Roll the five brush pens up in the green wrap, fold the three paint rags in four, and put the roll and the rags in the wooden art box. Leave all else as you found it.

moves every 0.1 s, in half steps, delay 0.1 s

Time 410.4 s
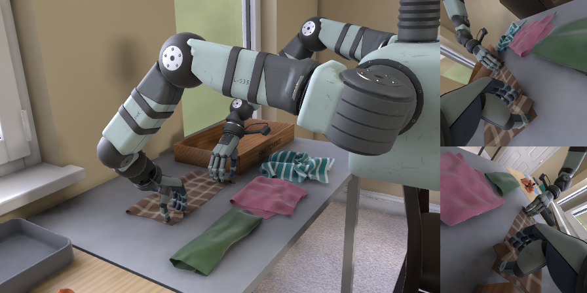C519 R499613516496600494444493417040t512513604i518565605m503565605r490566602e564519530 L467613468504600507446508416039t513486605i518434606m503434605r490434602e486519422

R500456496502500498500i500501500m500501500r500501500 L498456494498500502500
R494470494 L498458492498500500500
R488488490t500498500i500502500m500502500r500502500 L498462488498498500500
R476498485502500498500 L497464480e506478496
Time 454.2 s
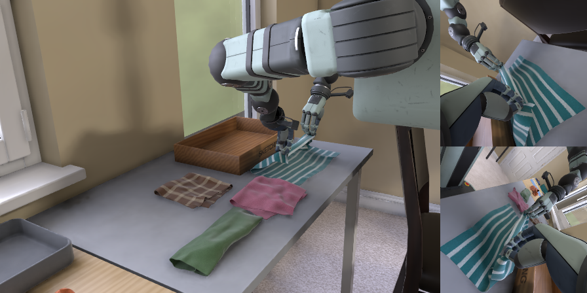C519 R570602566492600499441495419000t514536602i517548605m503548605r490543602e603505547 L542602527500600507445506416000t513463602i518453605m504455604r490458602e505527443

R529518477494500492500 L527518477496500492500
R527514477494500490500 L527516477494500488500
R529512477492498486500 L527514477492500486500
R527512477490498484500 L527512479490502484500
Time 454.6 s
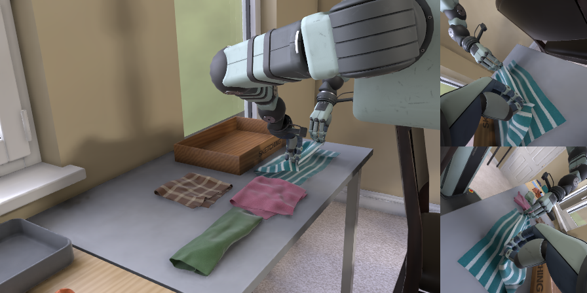C519 R577607562498600494441494419000t514536602i517548605m503548605r490543602e603507547 L548607522506600503445506417000t513463602i518453605m504455604r490458602e505531443

R525510479488500484500 L525510479488502484500
R519508483490500486500 L519506483490502486500
R514504488492498488500 L516504488494500488500
R508500490 L508502492496500494500
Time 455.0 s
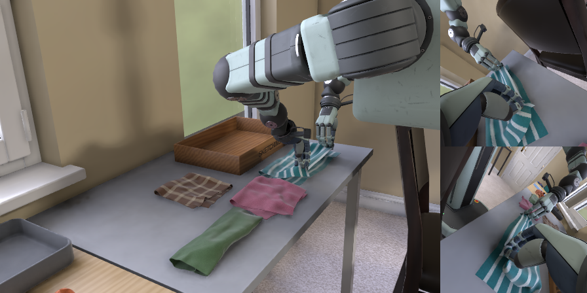C519 R583609558509599486441494419000t514536602i517548605m503548605r490543602e602510547 L554609519517598495445506417000t513463602i518453605m504455604r490458602e506533443

hold
L500498496
hold
hold
R500498496504500500500 L498502498502500502500
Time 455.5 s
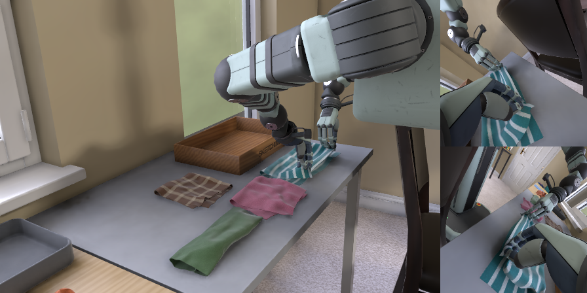C519 R584610557513598484442494419000t514536602i517548605m503548605r490543602e602511547 L555609518520598493445506417000t513463602i518453605m504455604r490458602e507534443

R500500496508500500500 L498504498504500504500
R498502494512500502500e492480498 L498506496506498506500
R498502494514502502500 L498508496506498506500
R500502494516500502500 L498510496506500508500
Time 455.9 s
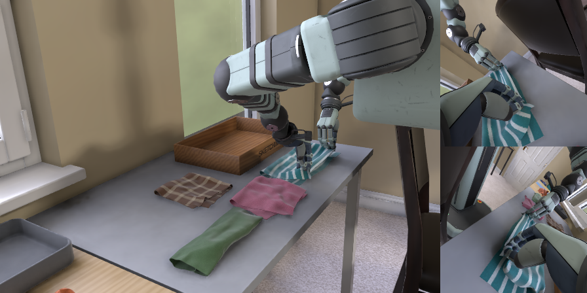C519 R583610557512599490441499419000t514536602i517548605m503548605r490543602e599506547 L554611518517599497445506417000t513463602i518453605m504455604r490458602e506535442

R500502496518500499500 L498512498508500508500e502514496
R500502496516500500500 L496510498508500508500
R500502496514500502500 L496510498506500506500
R500500496512498502500 L498506498504500506500
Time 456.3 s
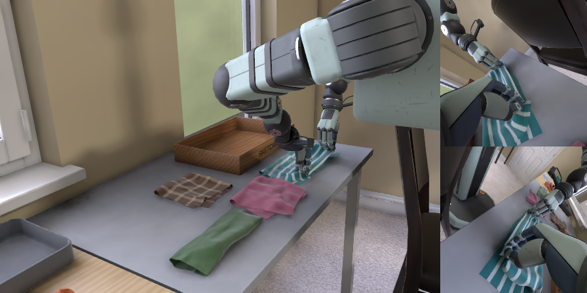C519 R583611557512599501441508419000t514536602i517548605m503548605r490543602e596503546 L554613518512599501445508417000t513463602i518453605m504455604r490458602e506537441

R502500496508498500500 L500504496504500504500
R500498498504500500500
hold
L500500498
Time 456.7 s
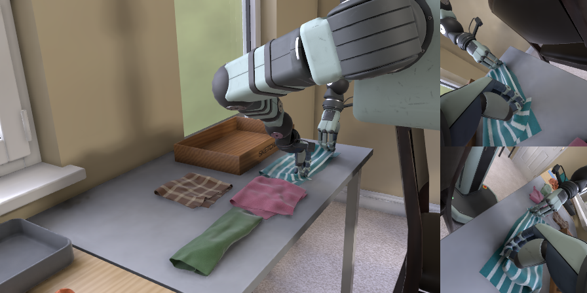C519 R583612557511599507442512420000t514536602i517548605m503548605r490543602e593501545 L553615518509600504445508417000t513463602i518453605m504455604r490458602e506537441

hold
hold
R502498498 L498498496
R504498500500500502500t501512495i500489496 L498498494500498502500t501488495i499510496m500503499r500499500
